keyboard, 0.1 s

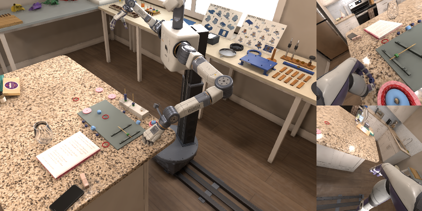R -299 811 2044, 0 100 0, -95 0 -32, 96, tips 15 -12 123, 21 106 124, 4 106 125, -13 107 122, -28 104 102. L -31 1033 988, -16 97 20, 78 0 62, 6, tips 15 -31 124, 16 -60 125, 7 -44 69, -10 -40 62, -21 -40 56. Base. Camera 1072, 2 62 79, 100 -3 0

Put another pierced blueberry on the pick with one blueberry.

L> a2 r21 w7 e1 x6
